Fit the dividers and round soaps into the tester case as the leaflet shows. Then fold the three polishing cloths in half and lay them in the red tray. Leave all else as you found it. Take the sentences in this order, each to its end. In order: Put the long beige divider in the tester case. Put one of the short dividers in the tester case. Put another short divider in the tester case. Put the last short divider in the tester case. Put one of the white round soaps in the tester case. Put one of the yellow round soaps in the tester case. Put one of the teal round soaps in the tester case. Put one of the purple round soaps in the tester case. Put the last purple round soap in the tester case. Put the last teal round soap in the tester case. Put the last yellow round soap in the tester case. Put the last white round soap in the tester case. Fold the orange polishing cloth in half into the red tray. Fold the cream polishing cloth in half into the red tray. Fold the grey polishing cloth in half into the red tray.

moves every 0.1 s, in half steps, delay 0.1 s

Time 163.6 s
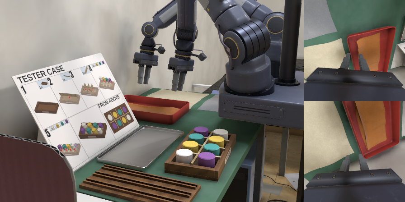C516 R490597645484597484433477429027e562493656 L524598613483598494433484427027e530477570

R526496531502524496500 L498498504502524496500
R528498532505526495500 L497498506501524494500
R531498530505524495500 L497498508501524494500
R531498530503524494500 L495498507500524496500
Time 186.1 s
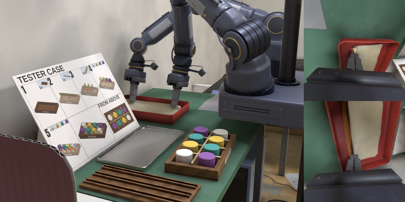C516 R478612626487595473458470414002e550511650 L521612605481597485457478412002e524486577

R505502505 L506502503
hold
L502498500
hold
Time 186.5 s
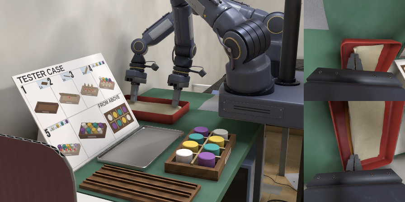C516 R479613627487595473458470414002e550511651 L522613606481597485457478412002e525487578

hold
R500498498500500500514 L502500498502498500514
hold
L502498498500500500500
hold
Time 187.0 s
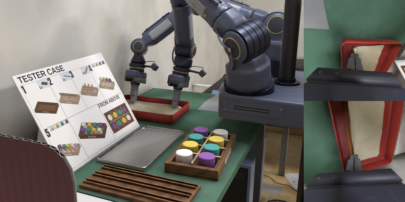C516 R479613627487595473458470414003e550511651 L522613606481597486458479412002e525487578

hold
hold
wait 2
R504496502 L502496502
R505492505 L504492504
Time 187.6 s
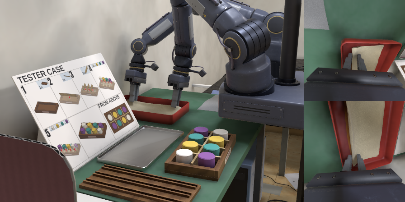C516 R479613627487595473458470414016e550511651 L522613606481597485458478412016e525487578

R505488509 L505488507
R505484509 L507486509
R507482509 L507484509
R507478509 L507480511
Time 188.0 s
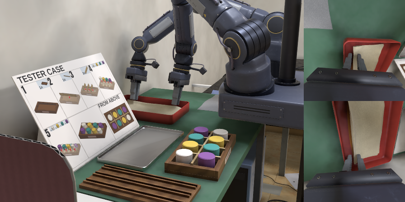C516 R480610629487595473458470414016e551509652 L523610608481597485458478412016e525486578

R507474509 L507472511
R507466511 L505466511
R509462511 L507464511
R509462511 L507462511e500488484
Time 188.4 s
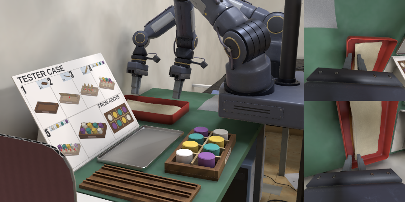C516 R481604631487595473458470414016e553505653 L524604611481597486458478412016e526483576

R507466509 L505466509e498490484
R503472506 L505472507
R504482504 L504484504
hold
